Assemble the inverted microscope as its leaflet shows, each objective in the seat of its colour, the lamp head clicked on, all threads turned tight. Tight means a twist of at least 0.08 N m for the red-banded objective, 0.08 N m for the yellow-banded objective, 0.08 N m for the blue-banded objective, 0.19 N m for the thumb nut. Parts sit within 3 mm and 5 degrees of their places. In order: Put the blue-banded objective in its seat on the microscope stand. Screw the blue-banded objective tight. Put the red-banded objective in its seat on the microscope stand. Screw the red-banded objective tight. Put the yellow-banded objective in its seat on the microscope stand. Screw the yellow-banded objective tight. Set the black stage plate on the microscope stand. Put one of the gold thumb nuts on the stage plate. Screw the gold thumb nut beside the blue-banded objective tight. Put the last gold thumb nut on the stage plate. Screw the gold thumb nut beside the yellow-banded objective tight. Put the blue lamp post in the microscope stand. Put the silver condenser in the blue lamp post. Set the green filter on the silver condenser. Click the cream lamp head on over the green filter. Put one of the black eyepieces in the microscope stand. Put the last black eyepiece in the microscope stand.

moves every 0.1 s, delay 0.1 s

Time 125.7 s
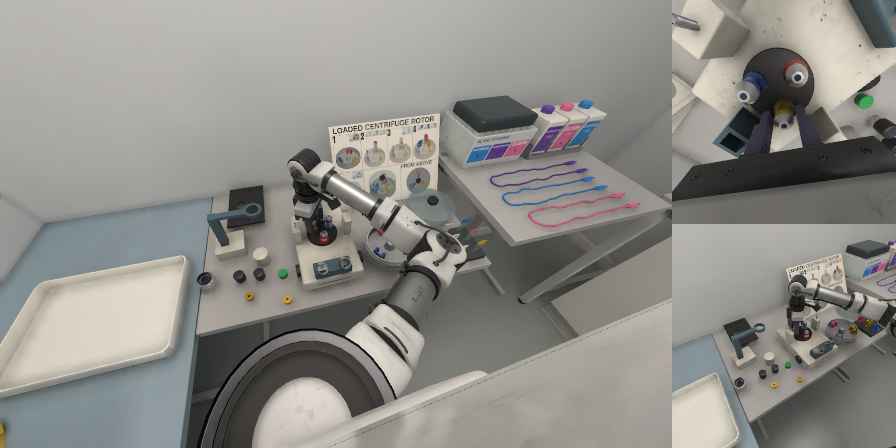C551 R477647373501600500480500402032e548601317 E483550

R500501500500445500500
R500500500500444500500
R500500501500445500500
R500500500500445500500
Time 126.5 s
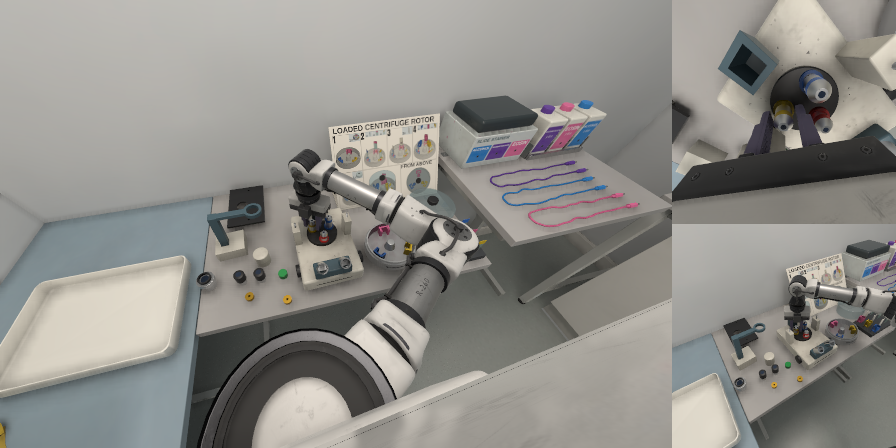C551 R477647373501600500599499485032e550592318 E483550

R500500500500444500500
R500499500500445500500
R500500500500445500500e500495501
R500500500500445500500
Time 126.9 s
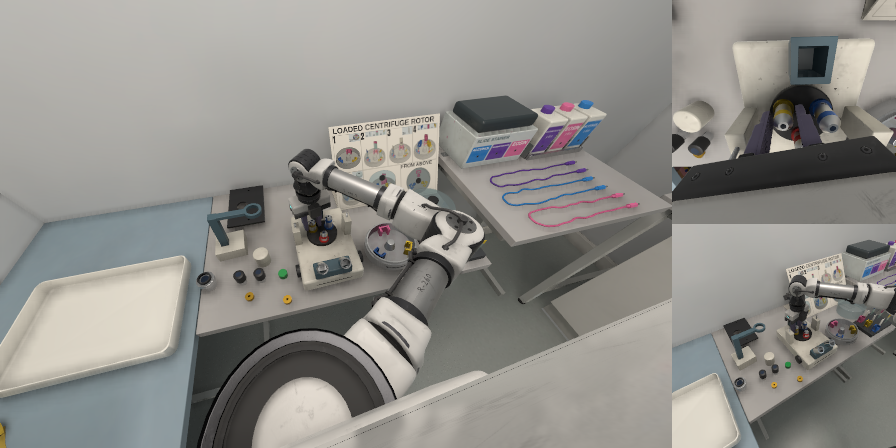C551 R478647373501600500578499563032e550588319 E483550

R500500500500445500500
R500500500500444500500
R500500500500444500500
R500500500500445500500e499497501
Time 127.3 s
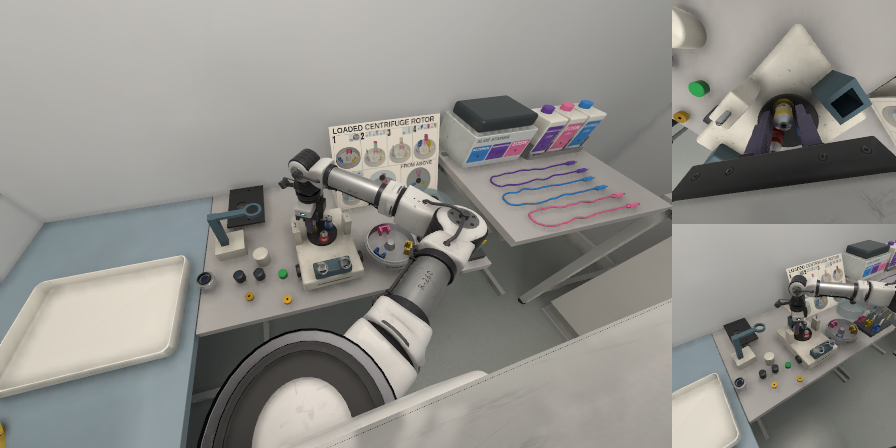C551 R478647373501600500506500600032e550585319 E483550

R500500500500445500500
R500500500500445500500
R500499500500445500500
R499499500500444500500
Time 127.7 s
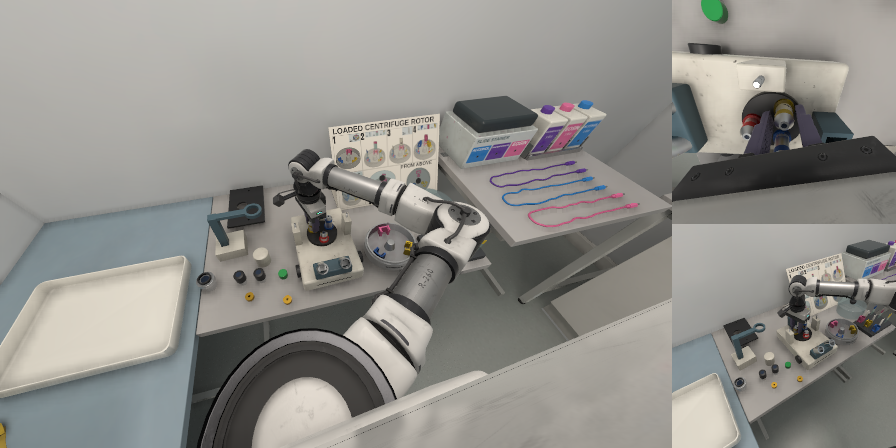C551 R478647373501600500431500572032e550583319 E483550

R500500499500444500500
R500500499500445500500e500500500
R500500500500445500500
R500500500500445500500
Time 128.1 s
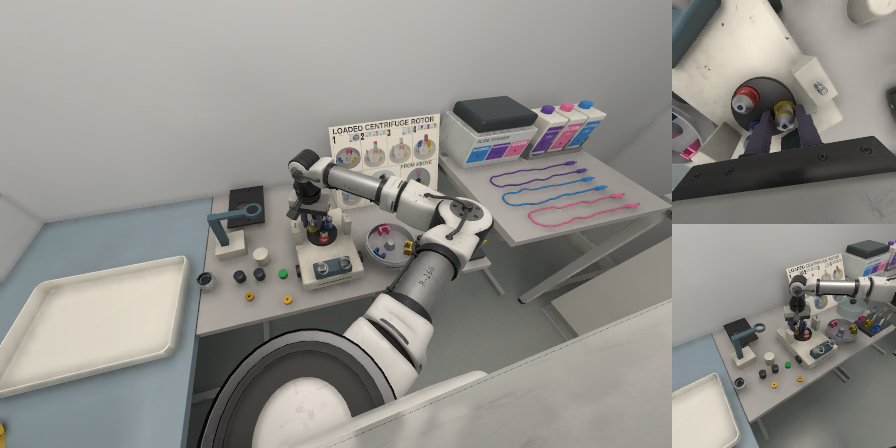C551 R478647373501600500400501508032e551582319 E483550

R500500500500445500500
R500500500500453500500
R500500500500474500500
hold
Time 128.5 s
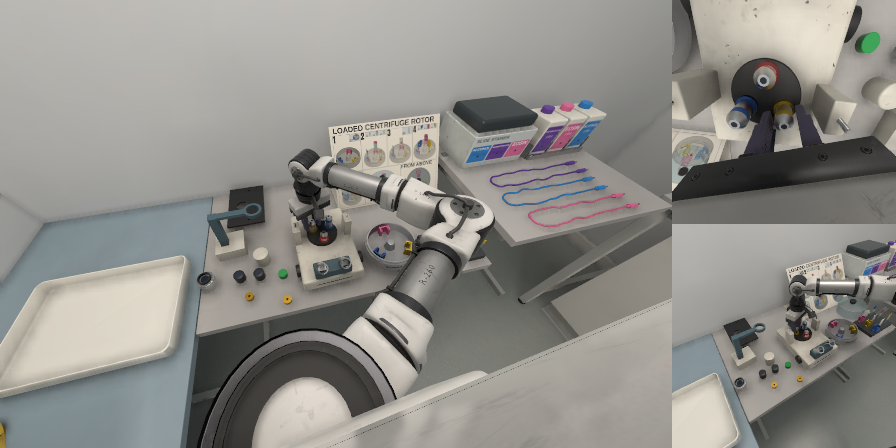C551 R478647373500600500426500432032e550580319 E483550

hold
R500500500500500500468
hold
hold
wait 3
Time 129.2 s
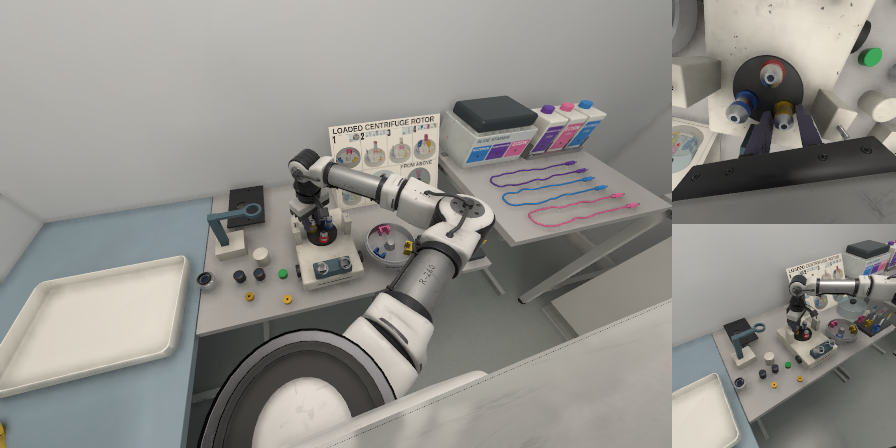C551 R478647373500600500428500430032e550580319 E483550

hold
hold
R500500500500502500500
R500500500500519500500
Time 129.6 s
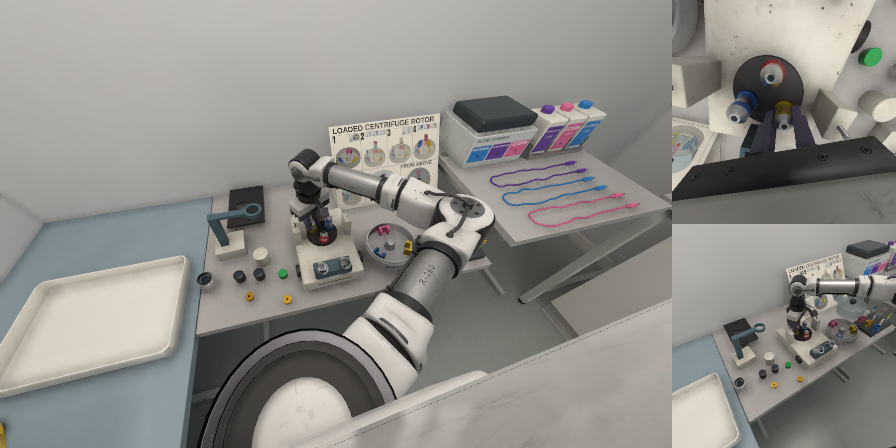C551 R478647373500600500428500431022e550580319 E483550

R500500500500540500500
R500500500500552500500e498505501
R500500500500555500500
R500500500500555500500
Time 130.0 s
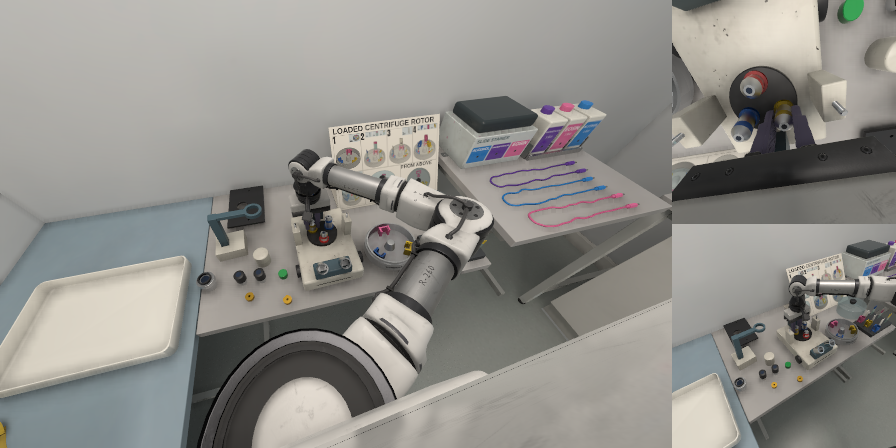C551 R477648373501600500400501494022e551582319 E483550

R500500501500555500500e500504500
R501500501500556500500
R501500500500556500500e499508500
R501500500500555500500
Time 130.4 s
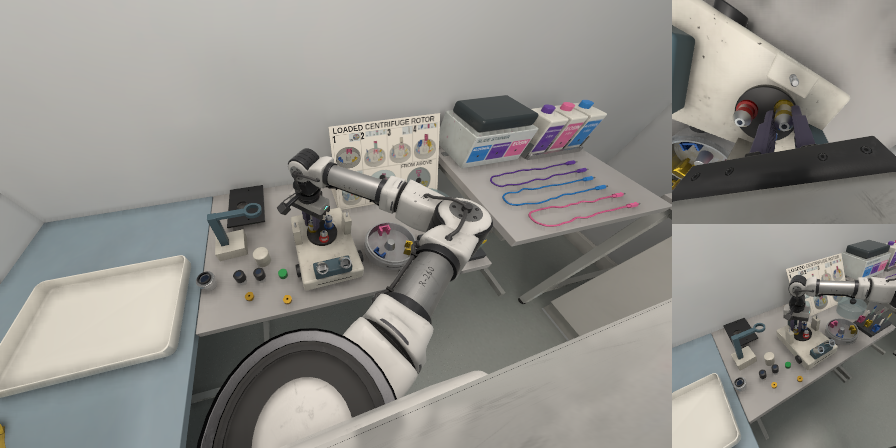C551 R477647373501600500428500569022e550583319 E483550

R501500500500555500500
R501500500499556500500
R501500500500556500500
R501500500500555500500e500507499
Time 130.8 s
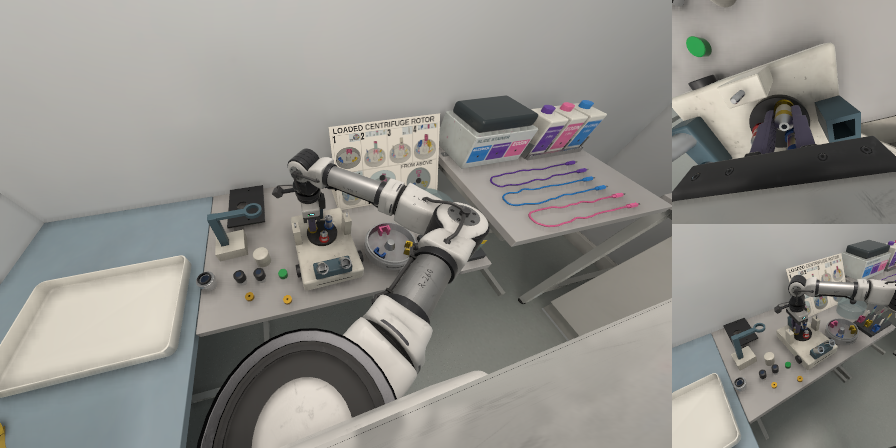C551 R477647373501600500492500600022e550584319 E483550

R501500500500555500500
R501500500500556500500
R501500500500556500500e501507498
R501500499500555500500
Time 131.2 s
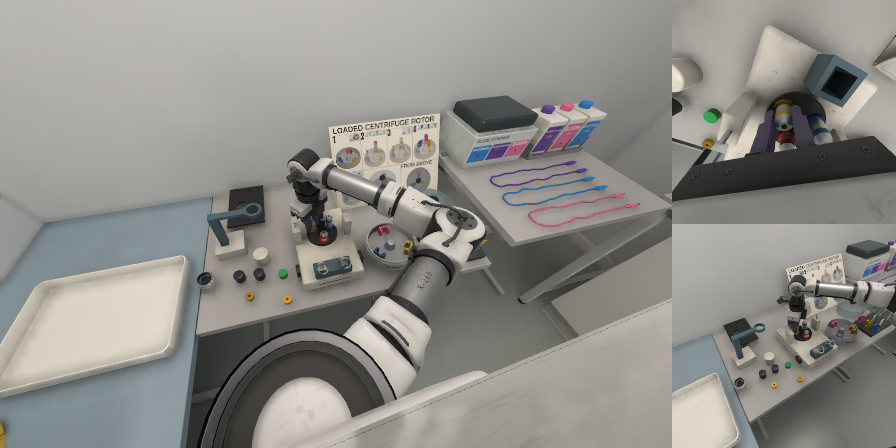C551 R477647373501600500568499574022e550587319 E483550

R501499499500555500500
R501499499500555500500e500510498
R501499499500555500500
R501499499500556500500
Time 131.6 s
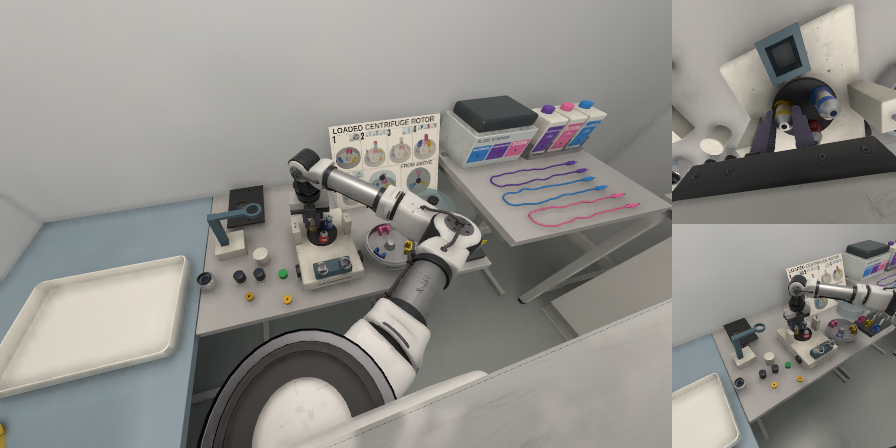C551 R477647373501600500600499490022e550592318 E483550

R501499499500556500500
R501499499500555500500e499511498
R501499499500555500500
R501499500500555500500
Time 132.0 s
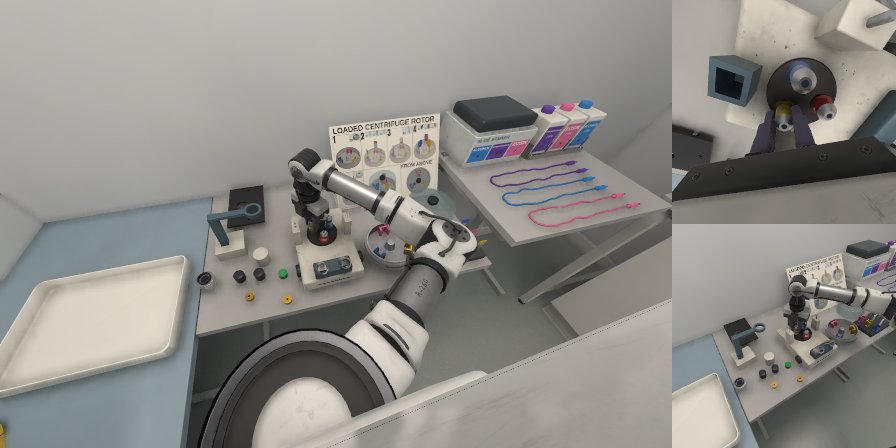C551 R477647373501600500568499427022e549594318 E483550

R501499500500555500500
R501499500500556500500e497513498
R500499500500554500500
R500499500500537500500
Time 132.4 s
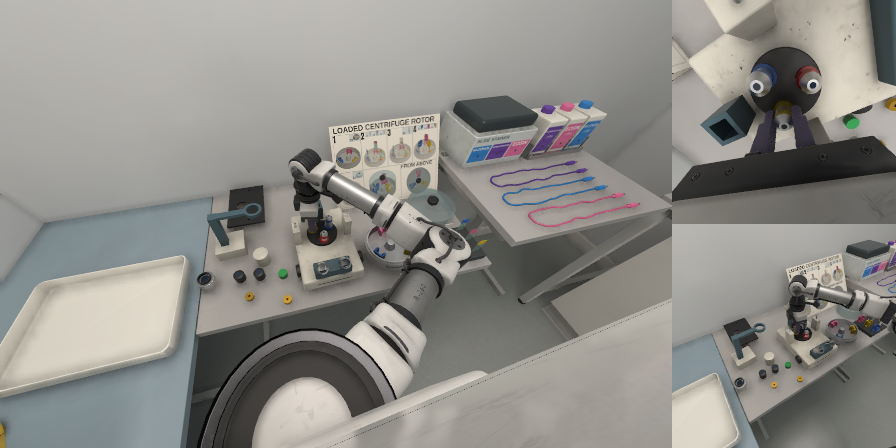C551 R477647373501600500492500400022e548599317 E483550

R501499500500515500500
hold
hold
R501499501500500500510
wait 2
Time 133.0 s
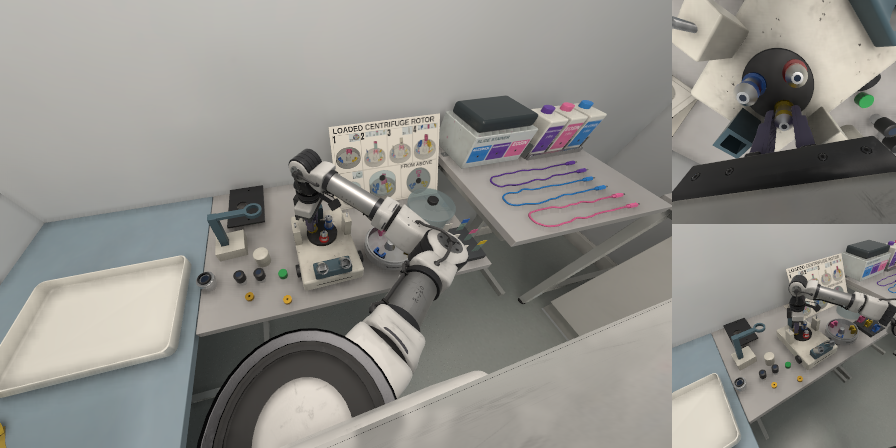C551 R477647373501600499470500405022e548602317 E483550

hold
R500500500
hold
R499500499500491500500
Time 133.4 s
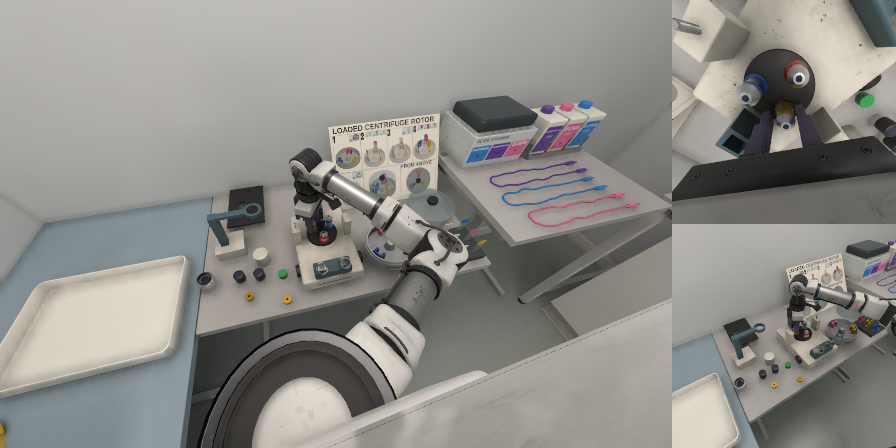C551 R478647373501600500470500405032e548601317 E483550

R499500499500470500500
R500500500500452500500
R500500500500446500500
R500500500500445500500
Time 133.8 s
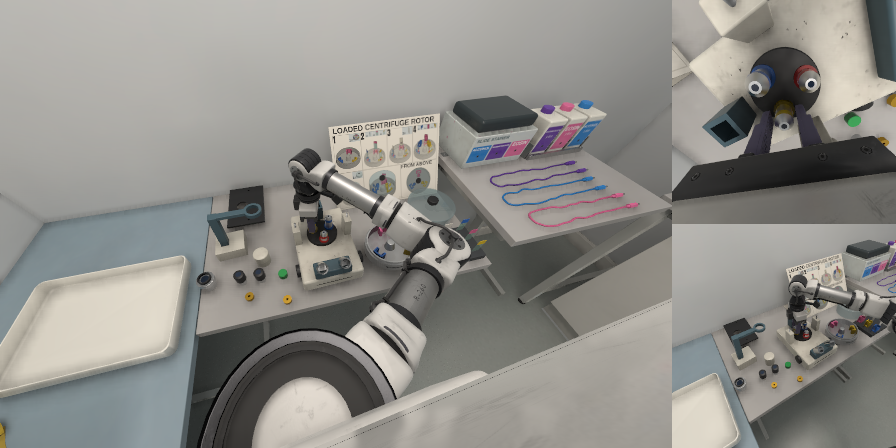C551 R477647373501600500519499402032e549597318 E483550

R500500500500445500500
R500500500500445500500
R500500500500444500500
R500500500500444500500e502494500
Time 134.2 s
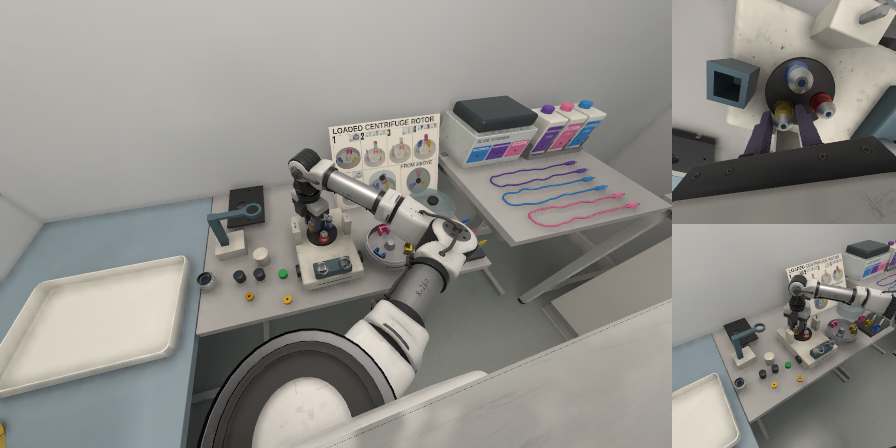C551 R478647373501600500579499439032e549593318 E483550

R500500500500445500500
R500500500500445501500
R500500500500445501500
R500500500500445500500
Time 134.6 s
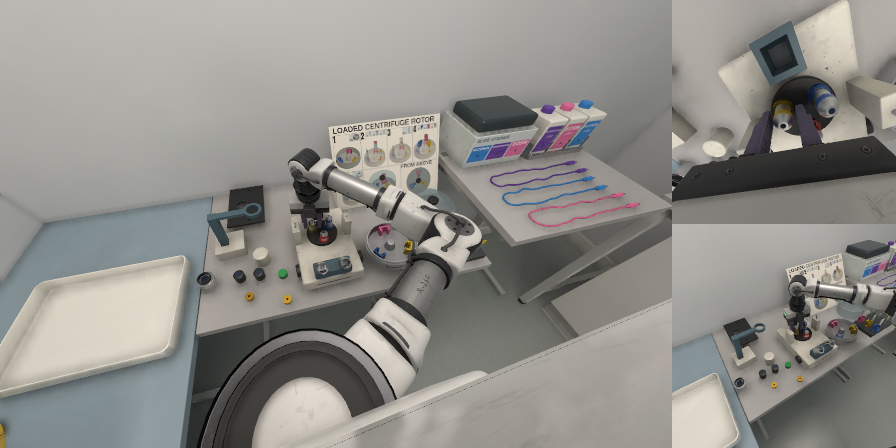C551 R478647373501600500596499527032e550589319 E483550

R499500500500444500500
R500500500500444500500
R500500500500445500500e502497499
R500500500500445500500
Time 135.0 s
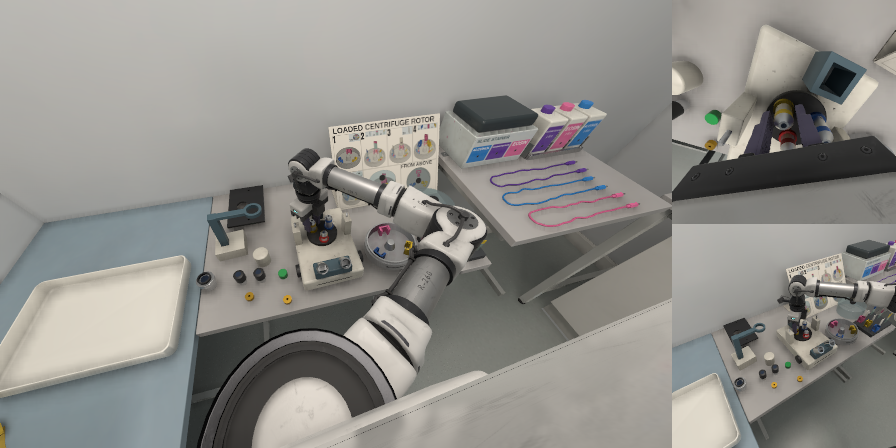C551 R477647373501600500554500584032e550586319 E483550

R500500500500445500500
R500500500500445500500
R500500500500444500500
R500500500500444500500
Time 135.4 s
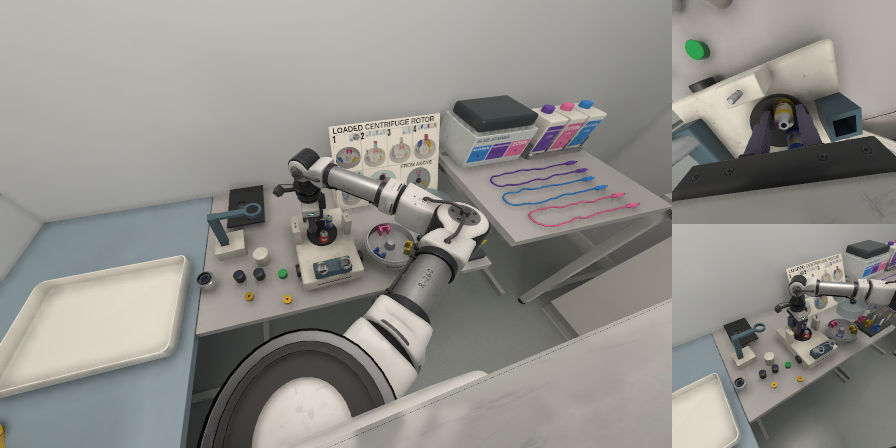C551 R478647373501600500465500594032e550583319 E483550

R500500500500445500500
R500500500500445500500e500499500
R500500500500445500500
R500500500500445500500
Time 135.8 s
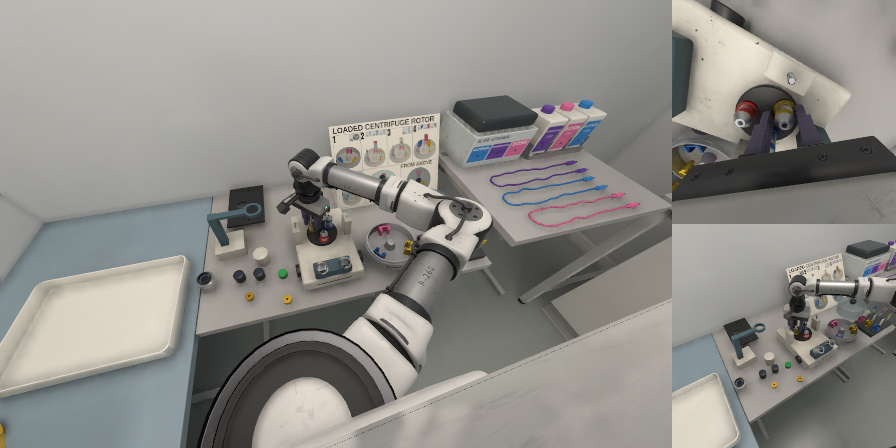C551 R478647373501600500412501547032e550582319 E483550

R500500500500445500500
R500500500500444500500
R500500500500444500500
R499500500500453500500
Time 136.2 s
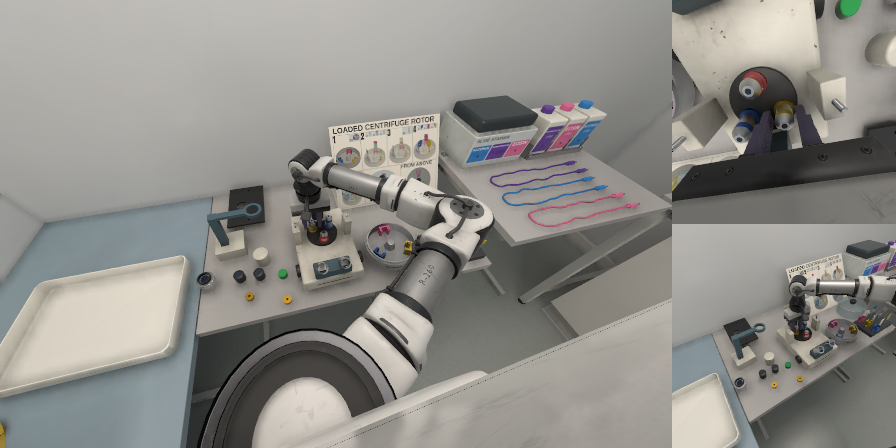C551 R478647373501600500406501467032e550580319 E483550

R499500500500475500500
R500500500
R501500500500499500500
hold
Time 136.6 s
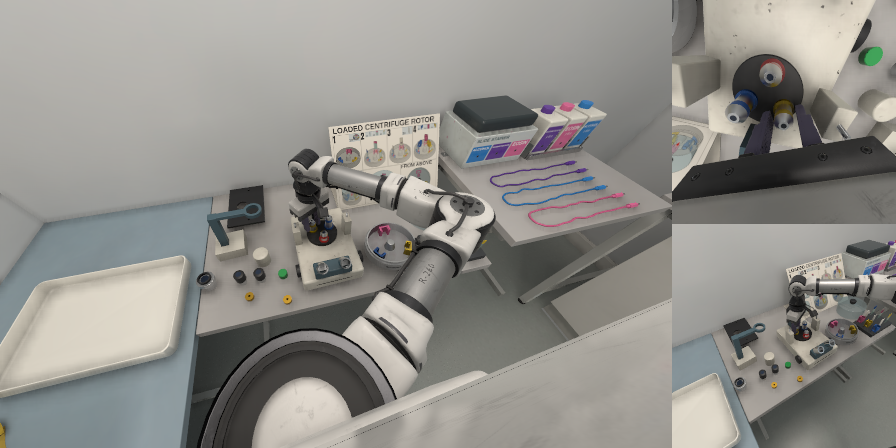C551 R477647373501600500428500430032e550579320 E483550

hold
R500500500500500500468
hold
hold
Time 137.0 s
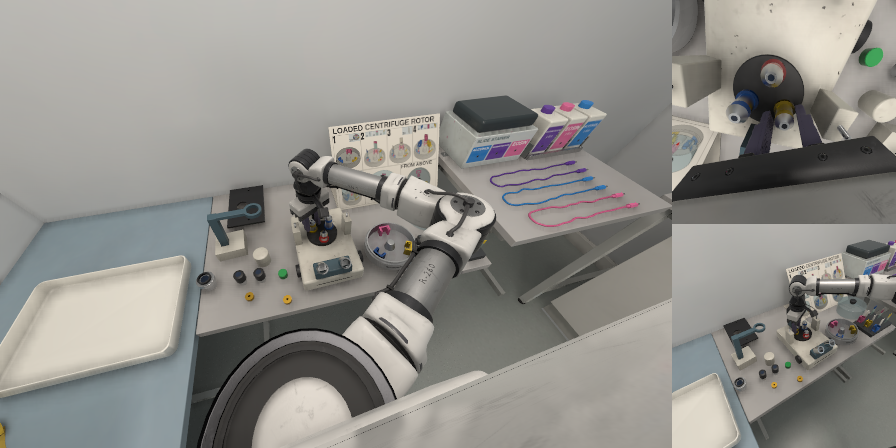C551 R478647373500600500428500430024e550579319 E483550

hold
R500500500
hold
R500500500500509500500e500503500
R500500500500530500500
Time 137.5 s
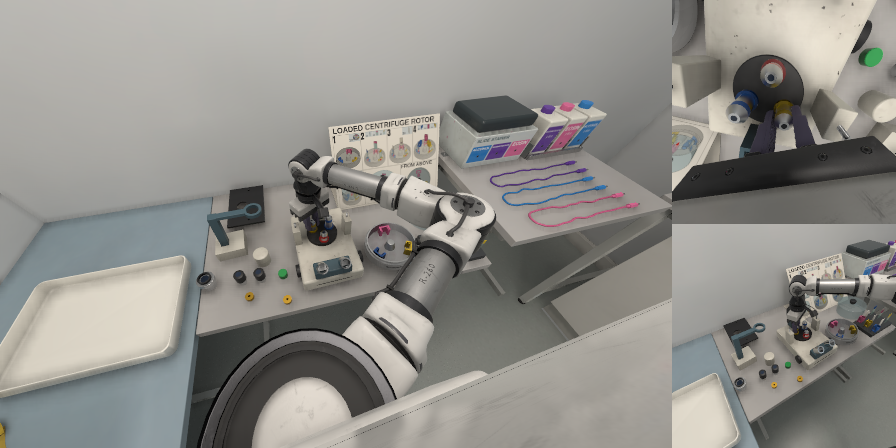C551 R477647373500600500425500434022e550579320 E483550

R500500500500548500500
R500500500500554500500e498505501
R500500500500555500500
R500500500499556500500
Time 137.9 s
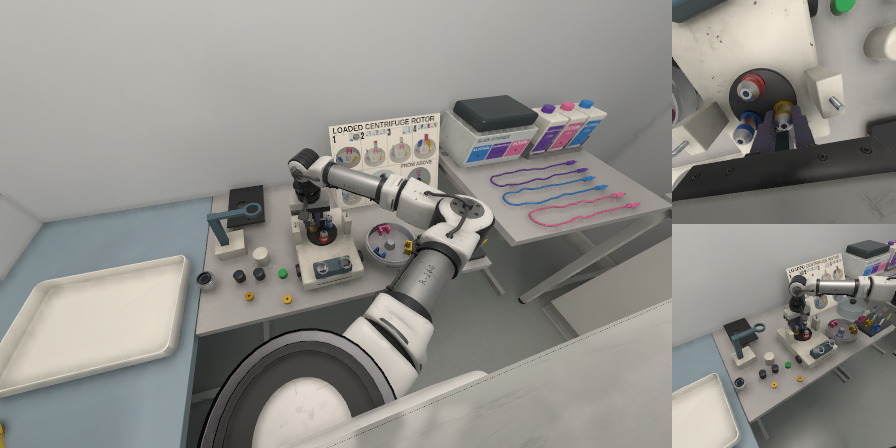C551 R477647373501600500400501503022e550581319 E483550

R500500500499556500500e501505499
R501500500500555500500
R501500500500555500500
R501500500500556500500e500507499
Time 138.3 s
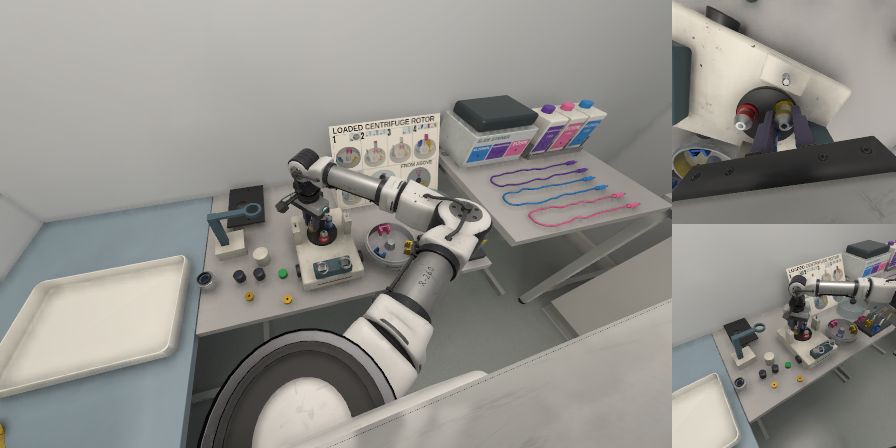C551 R477647373501600500435500576022e550582319 E483550

R501500500500556500500
R501500500500555500500
R501500500500555500500
R501500500500556500500e500507499
